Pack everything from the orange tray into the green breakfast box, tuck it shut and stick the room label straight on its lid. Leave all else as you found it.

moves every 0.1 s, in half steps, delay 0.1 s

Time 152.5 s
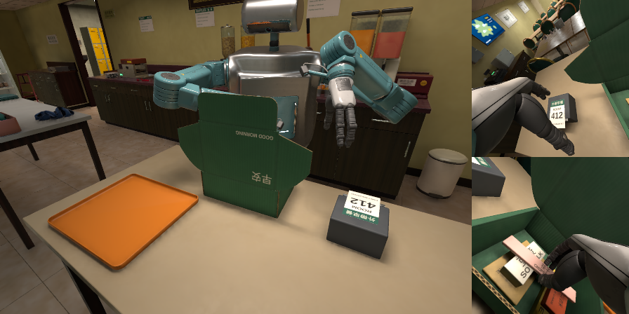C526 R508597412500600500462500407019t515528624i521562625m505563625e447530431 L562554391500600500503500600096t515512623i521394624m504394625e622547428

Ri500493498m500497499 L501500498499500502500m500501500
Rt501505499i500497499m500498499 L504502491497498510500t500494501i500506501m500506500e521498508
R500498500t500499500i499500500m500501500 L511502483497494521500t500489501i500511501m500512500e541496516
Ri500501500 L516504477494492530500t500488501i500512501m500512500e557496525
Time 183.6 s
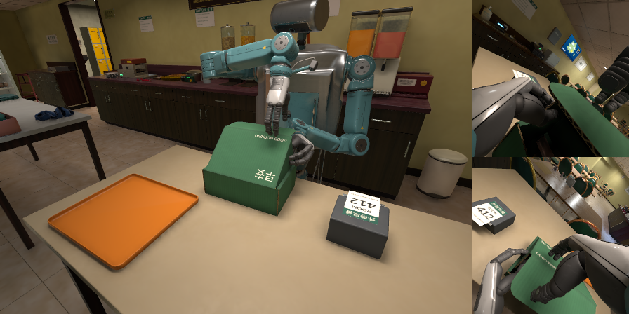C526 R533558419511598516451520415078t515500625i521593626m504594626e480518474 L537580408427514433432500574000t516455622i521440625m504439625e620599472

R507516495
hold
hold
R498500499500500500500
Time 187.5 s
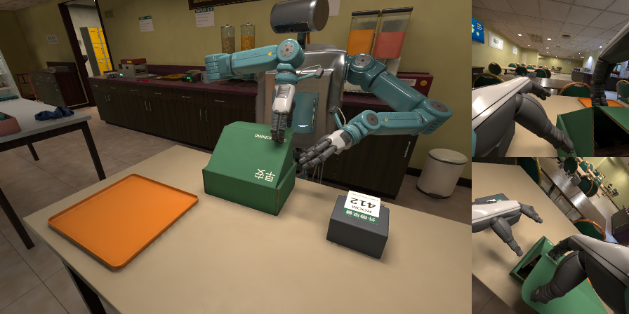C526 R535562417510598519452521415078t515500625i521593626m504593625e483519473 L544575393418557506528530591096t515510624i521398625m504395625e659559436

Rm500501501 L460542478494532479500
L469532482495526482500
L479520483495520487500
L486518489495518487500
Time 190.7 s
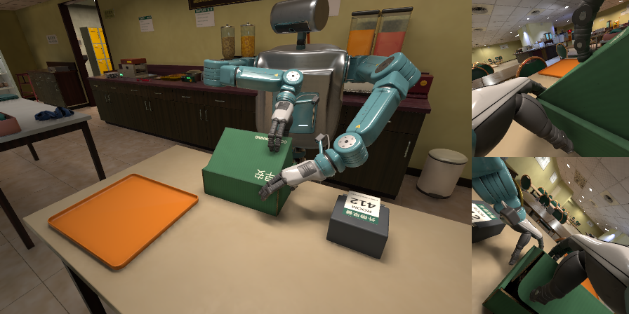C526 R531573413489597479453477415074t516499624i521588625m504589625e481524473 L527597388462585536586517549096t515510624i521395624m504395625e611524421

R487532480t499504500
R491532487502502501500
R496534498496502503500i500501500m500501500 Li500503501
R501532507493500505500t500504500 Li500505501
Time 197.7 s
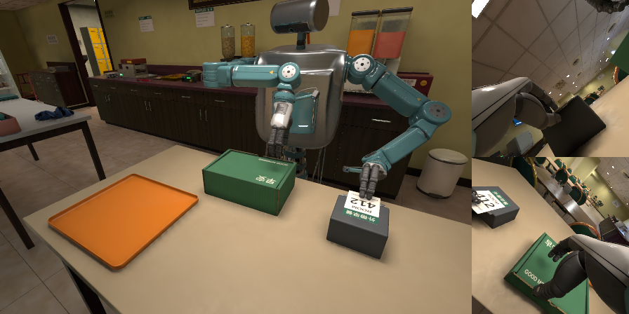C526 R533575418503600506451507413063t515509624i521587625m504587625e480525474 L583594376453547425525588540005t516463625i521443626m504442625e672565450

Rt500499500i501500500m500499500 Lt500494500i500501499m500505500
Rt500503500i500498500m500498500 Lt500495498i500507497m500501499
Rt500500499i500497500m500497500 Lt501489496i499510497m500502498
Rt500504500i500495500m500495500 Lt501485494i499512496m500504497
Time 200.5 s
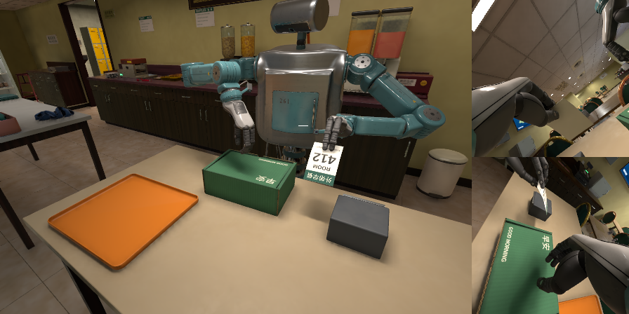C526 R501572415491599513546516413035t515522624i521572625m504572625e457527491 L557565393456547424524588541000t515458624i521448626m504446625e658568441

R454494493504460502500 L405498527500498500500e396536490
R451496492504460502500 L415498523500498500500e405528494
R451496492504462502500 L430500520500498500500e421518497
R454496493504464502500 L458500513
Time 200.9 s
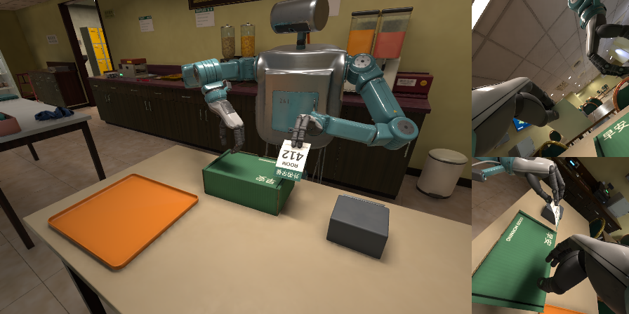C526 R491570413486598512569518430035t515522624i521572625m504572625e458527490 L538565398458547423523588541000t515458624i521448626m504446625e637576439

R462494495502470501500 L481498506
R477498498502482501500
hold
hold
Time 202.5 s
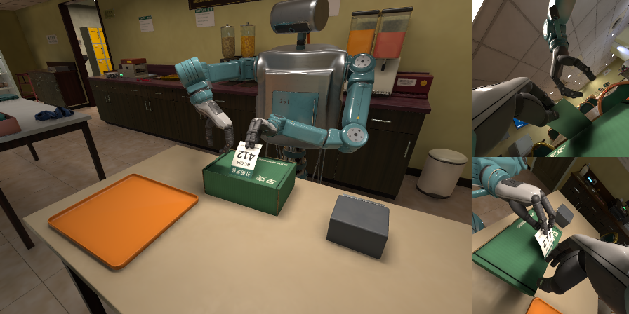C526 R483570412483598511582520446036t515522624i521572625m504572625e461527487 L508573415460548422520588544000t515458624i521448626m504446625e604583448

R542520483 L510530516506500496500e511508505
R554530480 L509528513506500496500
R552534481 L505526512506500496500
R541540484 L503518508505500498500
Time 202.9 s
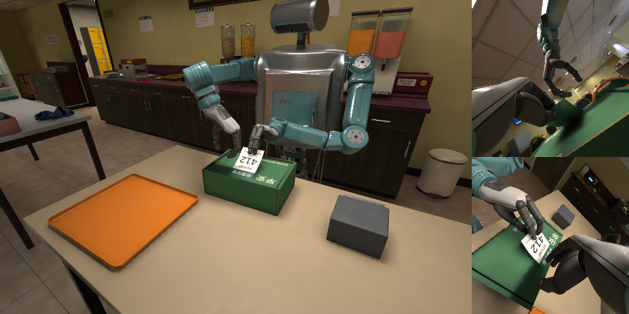C526 R490573409483598511582520446036t515522624i521572625m504572625e464529484 L511580418461552424522585547000t515458624i521448626m504446625e606585450

R528542489 L503508504
R514530494
R506514496
hold
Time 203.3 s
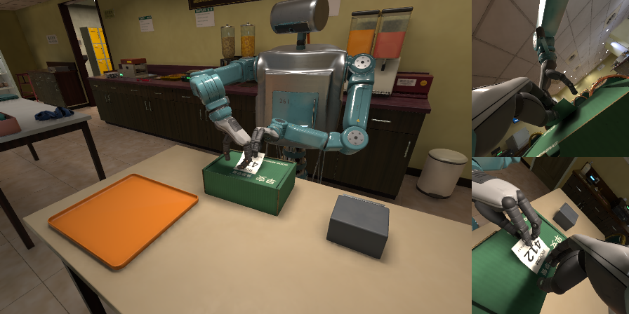C526 R496581407483598511582520446036t515522624i521572625m504572625e468533481 L511582419462555425523584550000t515458624i521448626m504446625e607586451

Lt501491497i498512496m500505498
hold
hold
hold
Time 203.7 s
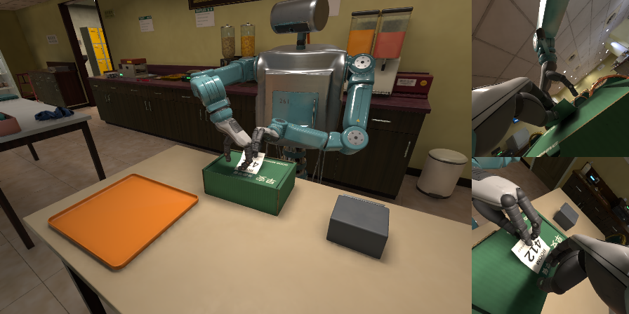C526 R496582407483598511582520446036t515522624i521572625m504572625e468533481 L511582419462554425523584549000t515458624i520448626m504447625e607586451

R503512499 Lt501494498i500505498m500502499
R504524495 Lt500499500i500499500m500499500
R507532495 Lt500501500
R506528496 Lt500501500i500497501m500498500
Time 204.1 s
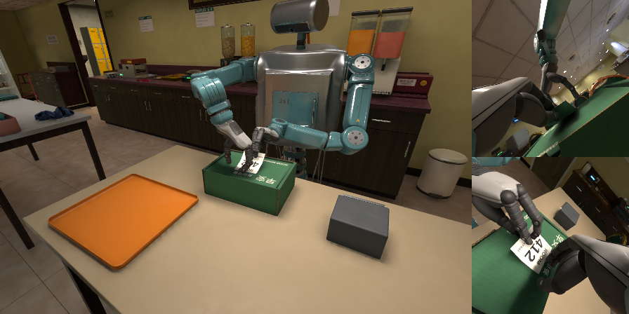C526 R497584406483598511582520446036t515522624i521572625m504572625e469534481 L511582419462554425523584549000t514460624i520449626m504446625e607586451

R504520500 Lt501501499i500494501m500497500
Lt501501499i500492501m500497500
Ri500505502m500504502 Lt501508499i500489499m500492500
R499516502i501507502m500505502 Lt501510500i501489500m500494500
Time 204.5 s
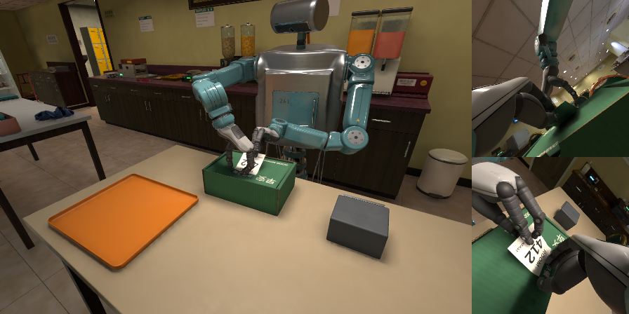C526 R498586406484598510582519446031t515522624i521568624m504569624e470536480 L511582419462554425523584549002t515462624i520447626m504444625e607586451

Ri501508502m500506502 Lt501509500i501491500
Ri501509502m500507502 Li501497499
Ri500510502m500508502 Lm500500501
Ri500511502m500508503 Li500501499
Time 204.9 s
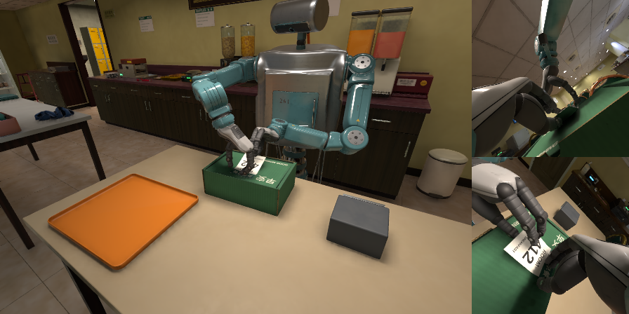C526 R498586405484598510582519445031t515522624i521567624m504569624e470536480 L511582419462554425523584549020t515473624i521436626m504438625e607586451

R499518502i500512502m500508503
Ri501513502m500508503 Lt500499500
Rm500509503
Ri500514502m500509503 L502500505t501498500
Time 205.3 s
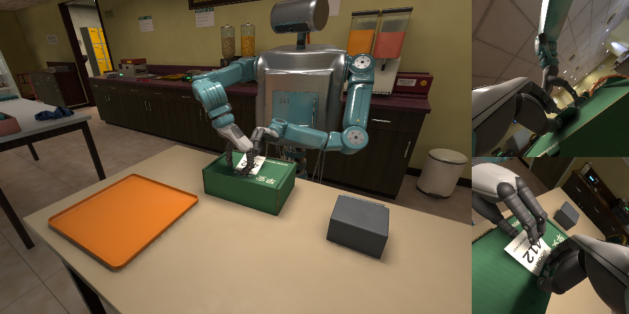C526 R498585406484598510582518445032t515522624i521568625m504570624e469536480 L511582419462554425523584549021t515473624i521437625m504438626e607586451

Ri500515502m500509503 L506502514t501498500
Rm500510503 L510500520t501498500
Ri500516501 L514498527t500498500
Ri500516501 L515498529
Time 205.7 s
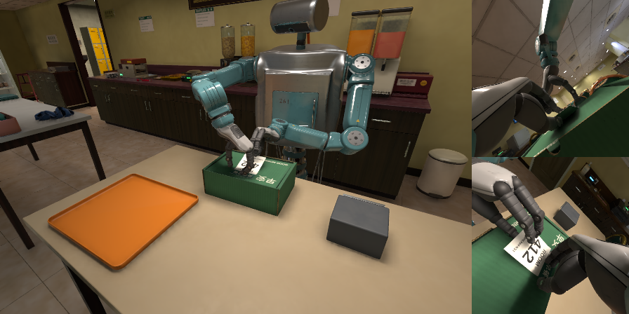C526 R498585406485598510582518446033t515522624i521569625m504571625e469536480 L512582421462554425523584549018t516471624i521437625m504438626e607587452

Rm500509503 L512504521t499498500
L511504519
L513504520e505504503
Re503498499 L509502513
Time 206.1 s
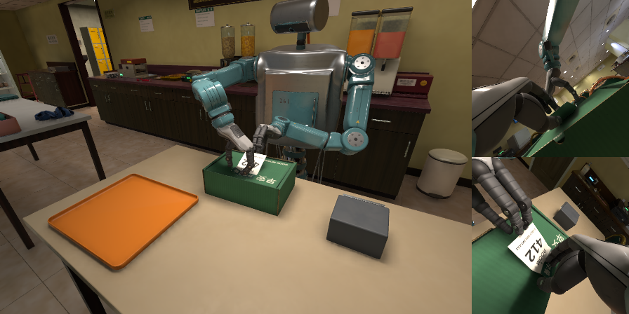C526 R498585406485598510582518446036t515522624i521572625m504573625e469536480 L515582427462554425523584549016t515469624i521437625m504438626e609589454

Rm499508503
Ri501513501 L500502500
hold
hold
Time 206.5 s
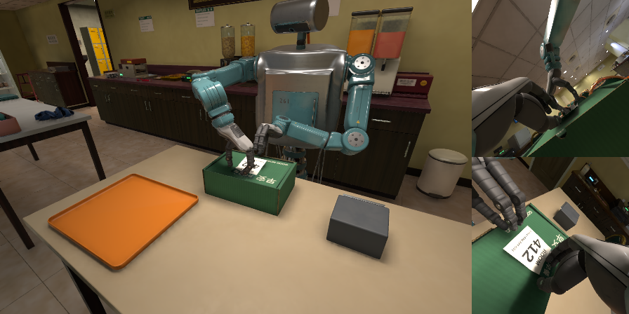C526 R498585406484598510582518446036t515522624i521573625m504572625e469535480 L516582429462554425523584549016t515468624i521437625m504438626e610589454

Ri501512501
hold
L498500495
Ri501511501 L498502495
hold
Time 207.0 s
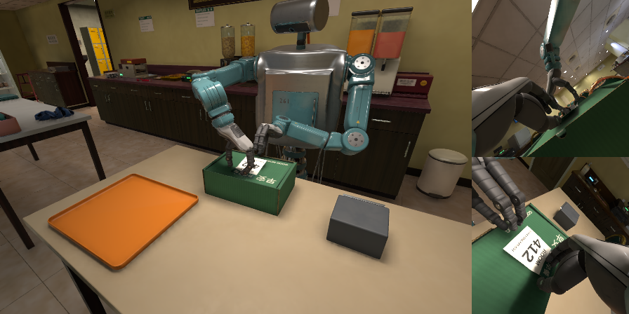C526 R498585406485598510582518446036t515522624i521573625m504572625e469534480 L516582429462554425523584549016t515468624i521437625m504438626e609589454

hold
hold
R502512501i501510501 L524488483
R504502506 L552472467
R515500520m499508502 L573466451e573482464
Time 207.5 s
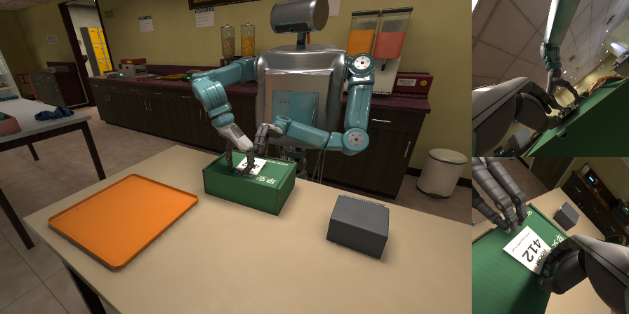C526 R498585406484598510582518446037t515522624i521575626m504573626e469534480 L518581428462554425523584549016t515468624i521437625m504438626e611589453

R521504535i500504501 L583466445e584474461
R516514530i500497500m500504500 L587468440e594468463
R507522517i500492499m501501500 L588472434e600464468
R501524507i500491499m501499499 L588474429e602456474
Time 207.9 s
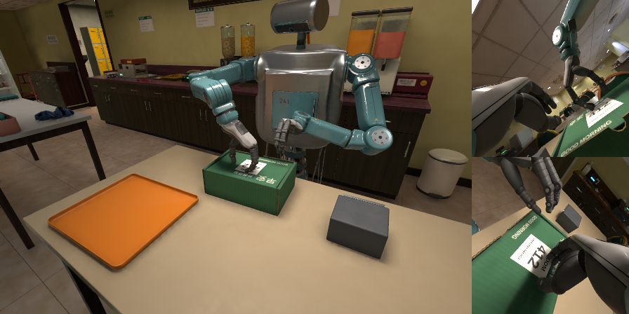C526 R501584410484598510582519445043t515521624i521581627m503579627e465534483 L534574417462555425523584549016t515468624i521437625m504438626e628584445

R498522508i501491499m501499500 L587476431e601452480
R497512510i501491499m501499500 L579476438
R499504515i501490499m501498500 L566480447
R507502530i501491499 L537488469
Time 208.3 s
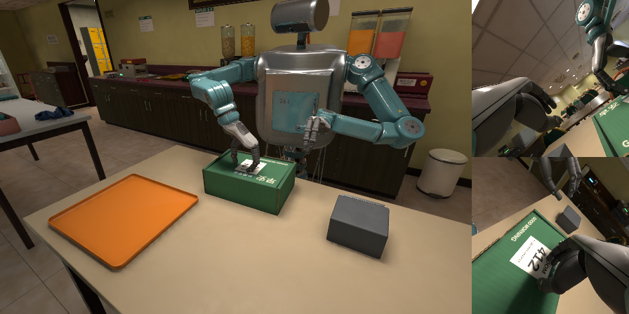C526 R502585411485598510582518445039t515521624i521576625m504575626e465535484 L552569403462555425523584549016t515468624i521437625m504438626e649575441

R517502542i500496500 L514494489
R516510532i500502500m500499500
R509516513i500504501
R503516504m499500500
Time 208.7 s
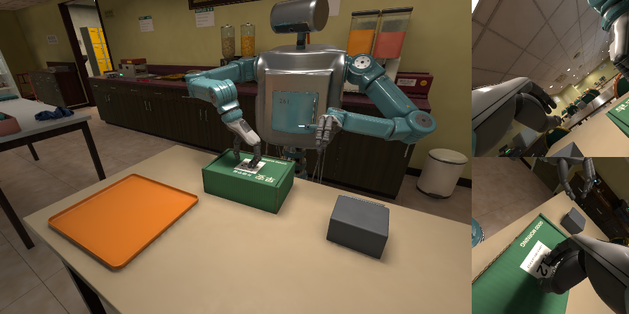C526 R504585417484598510582519446034t515521624i521569625m505573625e461535487 L557567399462554425523584549016t515468624i521437625m504438626e654571441

hold
R497506505i500504500
R500498509i500505500
R512496526i500504501m500503501
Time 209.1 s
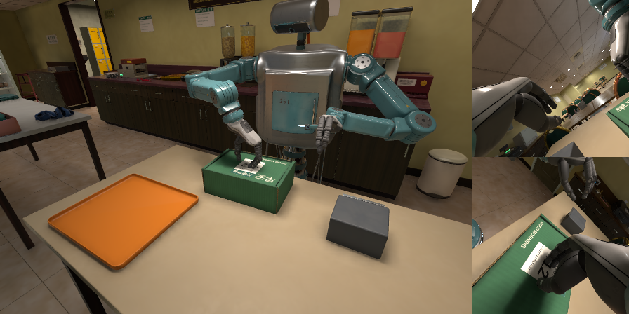C526 R505586417484598510582519445034t515522624i521570625m504571625e461536487 L557567399462554425523584549016t515468624i521437625m504438626e654571441

R519498538m500502501
R515508529i500499500
R507516512m500499500
R501516503
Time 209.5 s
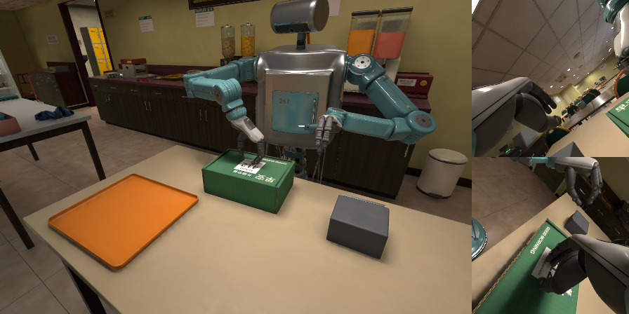C526 R507586423483598511582520446037t515522624i521573626m504573625e458536490 L557567399462554425523584549016t515468624i521437625m504438626e654571441

R499516502m501500500
Rm501501501
Ri500502501m501502501
hold
Rm500503501
Ri501503501
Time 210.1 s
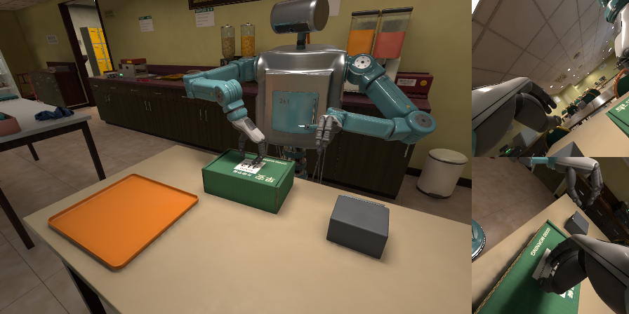C526 R508586423484598510582518445034t515522624i521571625m504571625e458536490 L557567399462554425523584549016t515468624i521437625m504438626e654571441

Rm500504501
Ri501504501
Ri501504502m500504502 L500502500
Rm500504502
Ri501505501
Ri501505501m500504501 L498500499
hold
Ri501506501m499505501
R496500503t500495500i502512500m499510501 Lt500506500i500495500m500494500
R496468503t500489501i502519500m499517501e499474497 L500500500t500512500i500489500m500489500
R486440511t500484500i501525498m500523499 L500498500t500516500i500485500m500484500
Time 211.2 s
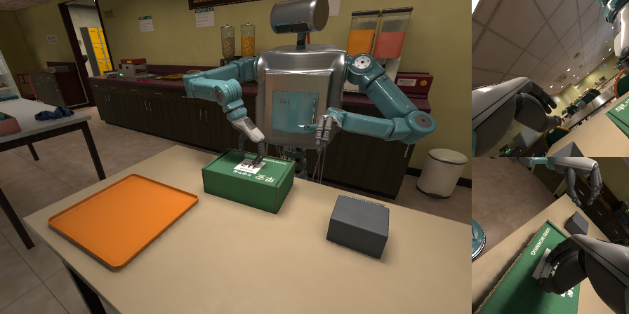C526 R508586423484598510582519446038t515521624i521574626m504574625e458536490 L557567399462554425523584549018t515470624i521436625m504436626e654572441

R462426528t500483500i499515499m500517499 Lt500517500i500483500m500483500
R438438545t500485500i499508500 Lt500518500i500483500m500483500
R423452554i499501501m500502500 Lt500518500i500483500m501483500
R418464558 Lt500513500i500488500m501487500
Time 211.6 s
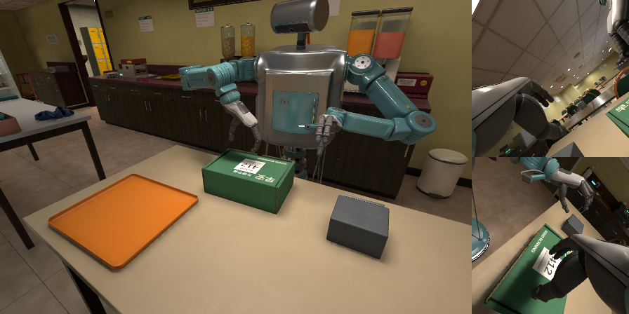C526 R500573429483598511582520446081t515501625i522597625m504597625e453530496 L557567399462554425523584549059t515490625i521416626m504416626e654571441

R416466559e457484575
R422468555
R432472549
R452482535
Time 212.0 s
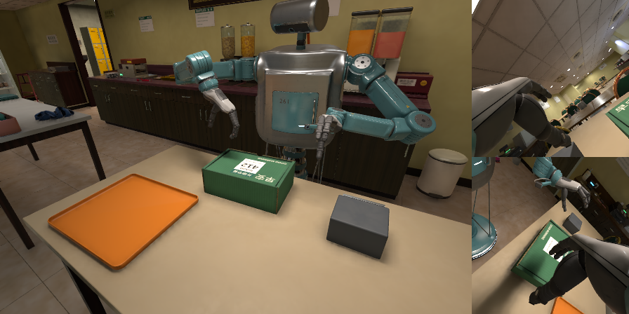C526 R484565441484598510582519446085t515496625i521597626m504597625e444527511 L557567399462554425523584549084t515503625i521404626m504403626e654571441

R476490517
R493498505
hold
hold
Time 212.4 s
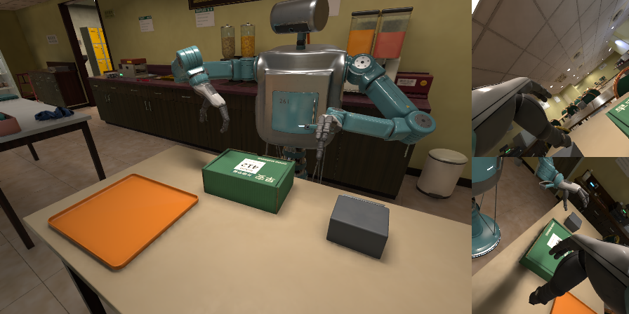C526 R477563446484598511582520446085t515496625i521597626m504597625e442526517 L557567399462554425523584549085t515503625i521404626m505403626e654572441

hold
hold
hold
hold
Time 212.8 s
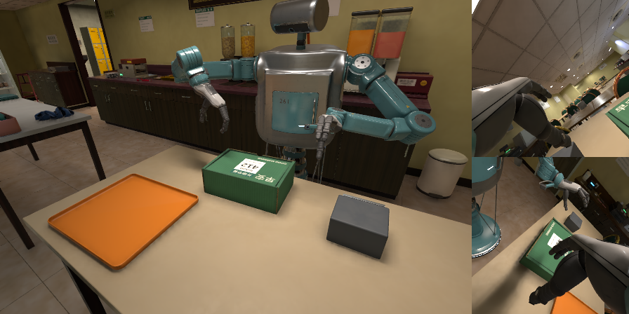C526 R477563446483598511582520446085t515496625i521597626m504597625e442526516 L557567399462554425523584549085t515503625i521404626m505403626e654572441

hold
hold
hold
hold
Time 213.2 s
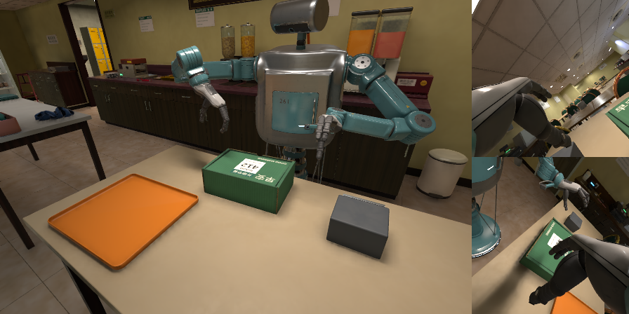C526 R477563446483598511582520446085t515496625i521597626m504597625e442526516 L557567399462554425523584549085t515503625i521404626m505403626e654572441

done
